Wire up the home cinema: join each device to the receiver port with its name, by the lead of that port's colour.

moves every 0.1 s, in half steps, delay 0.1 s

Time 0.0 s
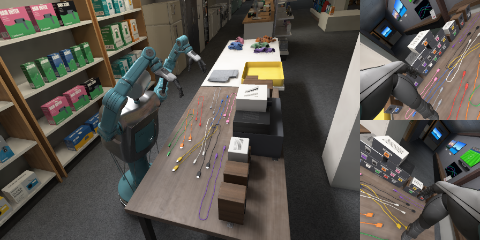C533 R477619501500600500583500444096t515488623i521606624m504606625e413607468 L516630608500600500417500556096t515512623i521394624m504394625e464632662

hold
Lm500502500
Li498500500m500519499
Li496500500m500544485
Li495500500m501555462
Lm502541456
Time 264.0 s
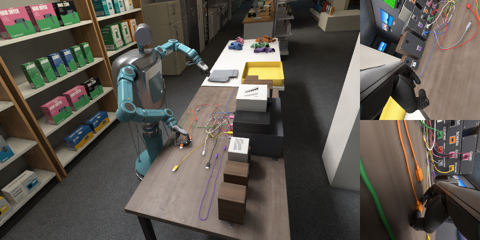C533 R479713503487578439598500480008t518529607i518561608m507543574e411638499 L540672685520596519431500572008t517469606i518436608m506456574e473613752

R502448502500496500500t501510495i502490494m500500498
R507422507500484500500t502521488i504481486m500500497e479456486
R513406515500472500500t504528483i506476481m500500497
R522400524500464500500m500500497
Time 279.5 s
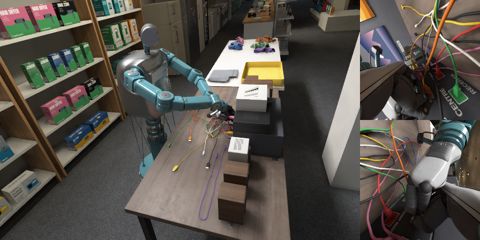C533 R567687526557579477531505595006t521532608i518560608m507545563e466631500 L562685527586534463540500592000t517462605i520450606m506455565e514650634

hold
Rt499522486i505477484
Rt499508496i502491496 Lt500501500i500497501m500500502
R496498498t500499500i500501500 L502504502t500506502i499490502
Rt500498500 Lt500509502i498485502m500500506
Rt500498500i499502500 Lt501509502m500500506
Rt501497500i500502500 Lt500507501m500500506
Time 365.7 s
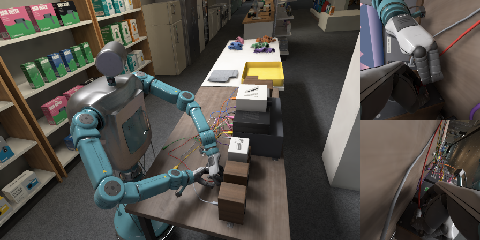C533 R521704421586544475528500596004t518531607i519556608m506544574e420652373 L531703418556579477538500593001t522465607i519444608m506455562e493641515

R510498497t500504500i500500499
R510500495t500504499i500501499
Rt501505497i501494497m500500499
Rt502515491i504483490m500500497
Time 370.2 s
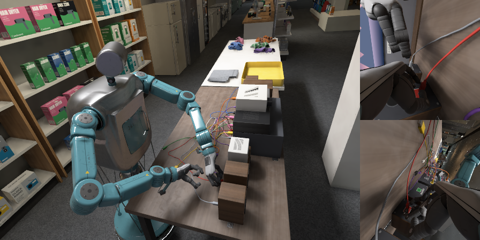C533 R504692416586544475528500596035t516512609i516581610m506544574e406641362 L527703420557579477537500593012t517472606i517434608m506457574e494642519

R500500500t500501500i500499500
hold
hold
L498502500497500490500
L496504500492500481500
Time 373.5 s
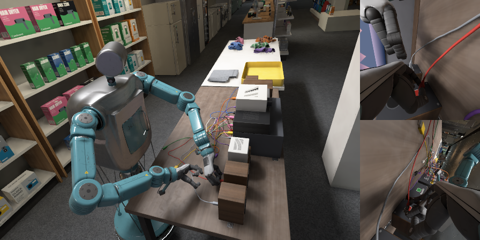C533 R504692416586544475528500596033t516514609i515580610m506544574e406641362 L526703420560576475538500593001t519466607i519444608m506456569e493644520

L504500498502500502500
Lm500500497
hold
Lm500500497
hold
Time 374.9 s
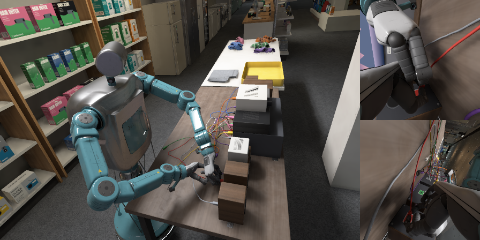C533 R515699424586544475528500596021t517521607i517571608m506544574e418647369 L526703420558578476538500593001t519466607i519443609m506455563e494642519

R523516490i501495500e509512511
R515512493t501503500i501495500e507508507
Rt501504500i501495500e502504504
R502502500t501504500i500495500
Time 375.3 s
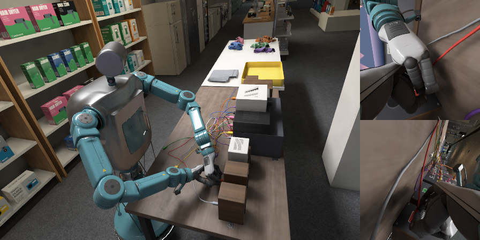C533 R520702422586544475528500596016t517524607i518565608m506544574e420650372 L526703420558578476538500593001t519466607i519443609m506455563e494642519

Rt500504500i500495500
R502502498t500504500i500495500
R506500498t500504500i500495500
R510500497t500504500i500495500
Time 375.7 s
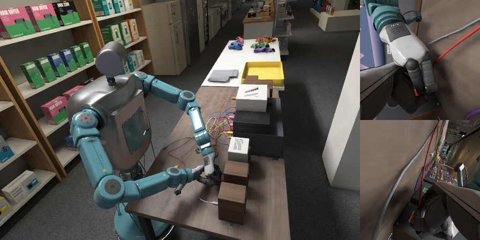C533 R520703422586544475528500596008t517529607i518559608m506544574e420650372 L526703420558578476538500593001t519466607i519443609m506455563e494642519

R510500497t500504500i500495500 L506500500
R510500497t500504500i501495500
R510500497t500504500
R512500495t500504500i500500499 L508500499
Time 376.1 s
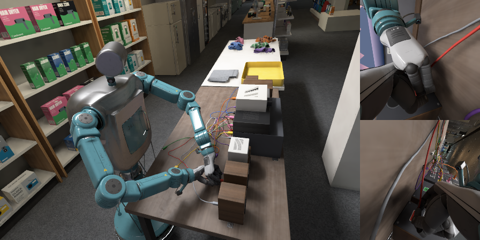C533 R522703422586544475528500596000t518533607i519554608m506544574e421650373 L526703420558578476538500593001t519465607i519443609m506455563e494642519

R511500493t500500499i500499499
R513500493t501511493i502488493m500500498 L508502497
R513500493t502521486i505479485m500500497 L508502497
R513500493t503528479i506474477m500500497 L508502499
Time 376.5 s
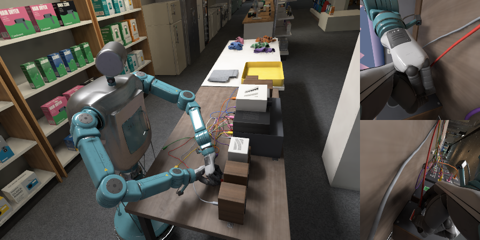C533 R523703422586544475528500596000t519534607i519554608m506544574e422650373 L527703420558578476537500593001t519465607i519443609m506455563e494642519

Rm500500497 L508502499
R515498491m500500497
Ri506474477m500500497
R513498489498502500500t500528478i506474477m500500497
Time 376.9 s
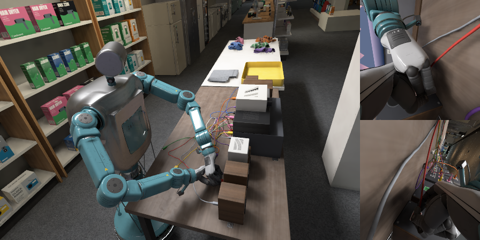C533 R524703422587544476527500596000t522536606i519553608m506544570e423650373 L527703420558578476538500593001t519465607i519443609m506455563e494642518

R509500487 L506504498
Rt500526480m500500497
hold
Rt500526479m500500497
R509500487 L508504497
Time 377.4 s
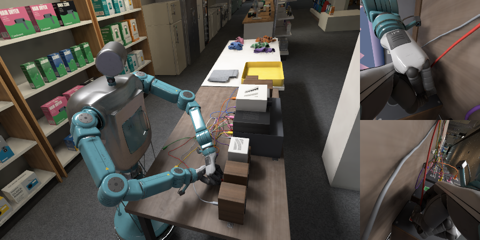C533 R524703422587544476527500596000t523537606i519553608m507544566e423650374 L528703420558578476538500593001t519465607i519443609m506455563e494641518

R511500487 L510504497
R511500487m500501499 L510504495
R511500487 L510504495
hold
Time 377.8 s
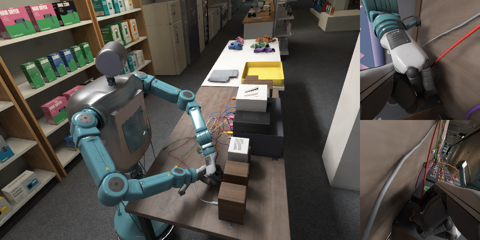C533 R525703422587544476526500596000t523537606i519553608m507544564e424650374 L528703420558578476538500593001t519466607i519444608m506455563e494641518

hold
R507500487 L506502498
R503500490 L502502500
R499500490 L500502500
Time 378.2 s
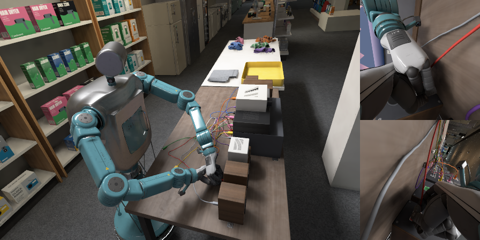C533 R525703422587544476526500596000t523537606i519553608m506545563e423650374 L528703420558578476538500593001t519466607i519444609m506455563e494641518

R497500492 L496502500
hold
Lt501473479i506526477
hold
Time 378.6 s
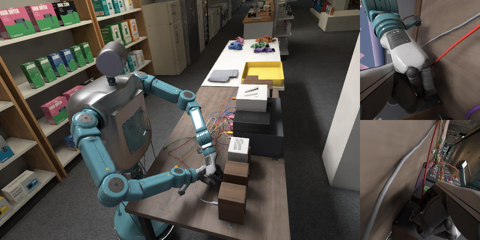C533 R525703422587544476527500596000t523538606i519553608m506545563e423650373 L528703420558578476538500593001t519465607i519443609m506455563e494642518

hold
R497500492t500524482i506475479 L496502500t500485491i503516490
Rt498513491i503488490m500499504 Lt501500500i500501500
R497500492t496499499i500504497m500497506 Lt500501500i500499500
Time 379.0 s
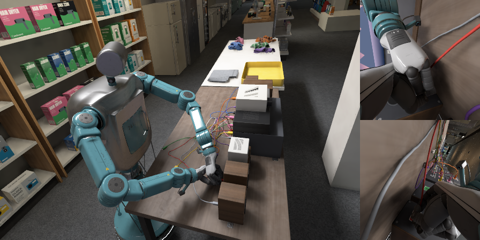C533 R525703422587543476527500596000t523538606i519553609m506545563e423650373 L528703420558578476538500593001t518465607i519443609m506455563e494642519

Rt495492500i499510499m500499506 L496502500t501502500i500498500
Rt495491501i499510500 Lt501502500i500498500
R498496500t496491501m500500502 L496500502t501503499i500498499
R492488501t496492501i499502500m500500503 L490490505t499508499i499492498m500501504
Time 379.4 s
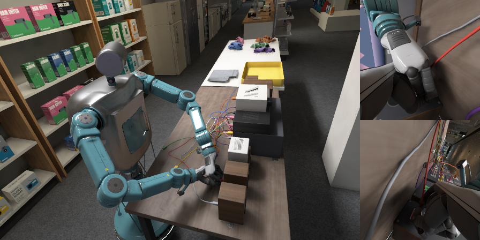C533 R524703421586544475528500596005t519533606i518563608m506543570e423650373 L527702420558578476538500593006t519468607i518440610m506455563e494642519

R484476501m500500503 L483480507t499508500i499492498m500502507
R476462506i500499500m500500504 L473468510t498506500i499494498m500502507
R468456503t498498500m500501503 L469458517500498500500t499500500m500500506
R463464467 L481452532500488500500m500499505e515490539
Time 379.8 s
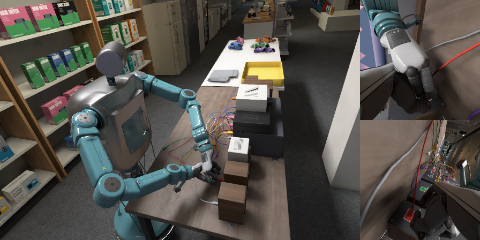C533 R520697423586544475528500596011t517527606i518564608m507543574e422646370 L523697421558578477537500593017t517476607i517431607m506458570e495641522

R458478427t498500500 L498450546502474500500t500497499i500501499
R451478412502504504500t500501501 L509448557500460500500t500497500i500502500
R445472412505512510500t502503500 L511452565500450500500i500503501
R443462418507526517500t502503500 L514464569500446500500
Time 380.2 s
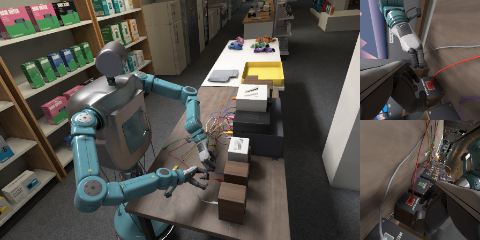C533 R510691408585546473531500595011t516528607i518564608m507544575e411639362 L523687432562578490515500599014t517473606i517432607m506456574e498641531

R440458427510538525500 L514478569500444498500
R440456435514544529500 L512492567500444498500
R441454443519548531500 L511500565500444500500
R442454451520550528500 L511510563502444500500e494514498
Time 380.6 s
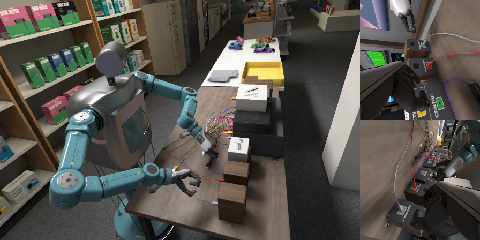C533 R497683392565562457556499583009t517530606i518564608m507544575e400624356 L525682448561578515475501597012t517472607i517434608m506456574e497644536

R442454457524548526500 L511520563502446500500
R444454458526548526500 L509532561502446500500
R446452456528550524500 L511540559502444500500
R444450456530550520500 L511550557502446500500
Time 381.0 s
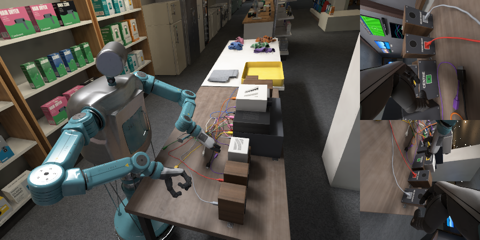C533 R484673382535581452581500558009t517530606i518564608m507544575e390615354 L527687463549578538438500579012t517472607i517434608m506456574e495648536

R440448455531548515500 L511558555500452500500
R436444451531546514500 L506554544500462500500
R436444449529544510500 L505542532500474500500e490514499
R444452456523534506500 L503524516
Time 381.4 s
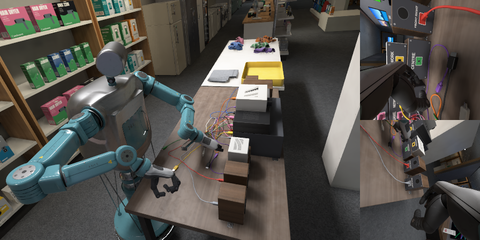C533 R470662372510593464596500526009t517530606i518564608m507544575e377612355 L528699474534578552416500555012t517472607i517434608m506456574e491655535

R459464469514522505500
R479480484506510503500 L500502500502500500500
R493494493 L500500500
R500500498500500500500 L500500500500500500500
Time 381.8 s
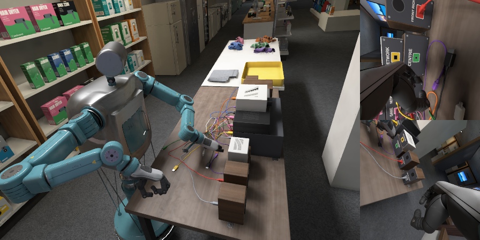C533 R462656367503596472599501513009t517530606i518564608m507544575e368613357 L528701475533578554415500552012t517472607i517434608m506456574e490656535

hold
hold
hold
L502518500500506500500i500501500
L504536502500512500500t500500499i500503499
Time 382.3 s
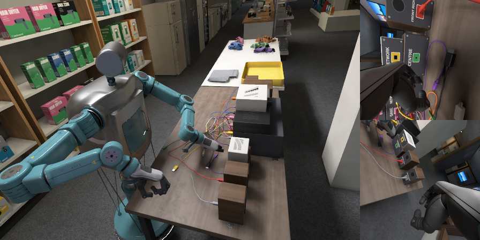C533 R462656367503596472599501513009t517530606i518564608m507544575e367613357 L528701475533578553415500553012t517472607i517434608m506456574e490656535

L504546502500514500500t501493497i502509497m500500498
L504544502500512500500t500499499i500502499m500500501
L502538500t500500501i499498501
L500528500
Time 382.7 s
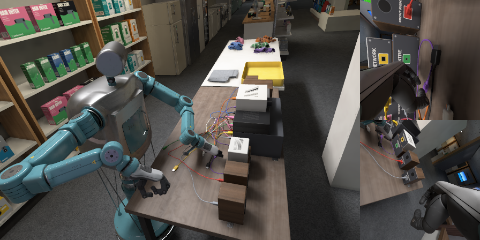C533 R462656367503596472599501513009t517530606i518564608m507544575e367613357 L529710475538578551420500560006t517469605i518438606m506457574e489658537

L500516500
Lt500501500i500499500
hold
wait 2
Lt501498500i500503500
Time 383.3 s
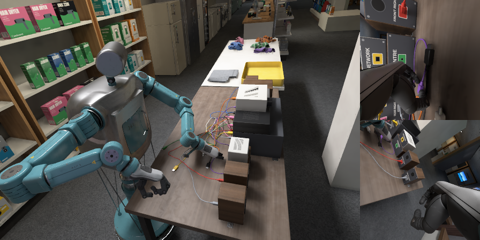C533 R462656367503596472599501513009t517530606i518564608m507544575e367613357 L529713475538578550420500560010t517471606i518435608m506457575e488660537

L502500502t501495500i501505500
hold
Li500505500
Li500505500
L500498500t500498500i500505500
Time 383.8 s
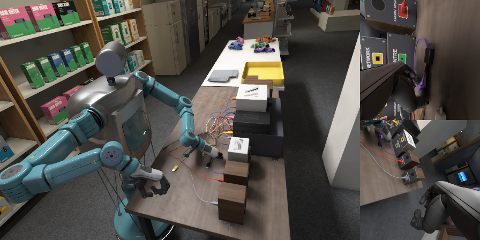C533 R462656367503596472599501513009t517530606i518564608m507544575e367613357 L529713476538578550420500560004t518467606i518440608m506457575e488660537

L498486496500502500500t500502500i500501500
L495472492500508500500t501490495i502511494m500500498
L493470491500518500500t502481489i504518488m500500497
L493476493500530500500t502484492i503515491m500500497e517480531
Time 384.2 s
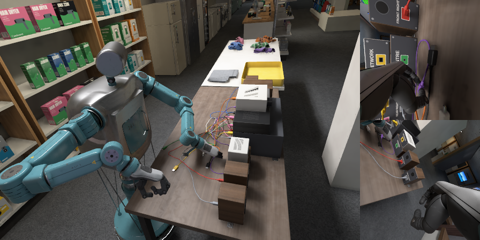C533 R462656367503596472599501513009t517530606i518564608m507544575e367613357 L529710475539578549422500562002t517467606i519443608m507457574e489659538

L491482491500540500500t502487493i503513492m500500497e517478541
L491482491500544500500m500500497e516478545
L491484489500540500500m500500497e511480539
L493480491500532500500t501486492i503514491m500500497
